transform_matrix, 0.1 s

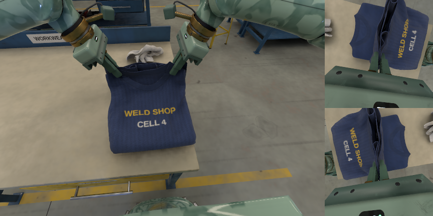R 522 -77 992, 5 42 -90, 100 1 6, 7. L 530 102 992, 6 -40 -91, -100 -1 -6, 6. Base. Head -6 54. Camera 183 -7 1261, 58 -6 -81, -10 -100 0
right matrix: -0.037 0.998 0.052 0.522 0.905 0.012 0.425 -0.077 0.423 0.063 -0.904 0.992; gripper: 0.007
left matrix: -0.013 -0.998 0.056 0.530 -0.915 -0.010 -0.404 0.102 0.404 -0.057 -0.913 0.992; gripper: 0.006
base: 0.000 0.000 0.000
head: -0.100 0.949

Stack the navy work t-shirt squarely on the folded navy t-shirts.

right matrix: -0.030 0.999 0.036 0.536 0.904 0.012 0.426 -0.077 0.425 0.045 -0.904 0.980; gripper: 0.006
left matrix: -0.006 -0.999 0.039 0.544 -0.912 -0.011 -0.410 0.103 0.410 -0.038 -0.911 0.978
head: -0.099 0.948
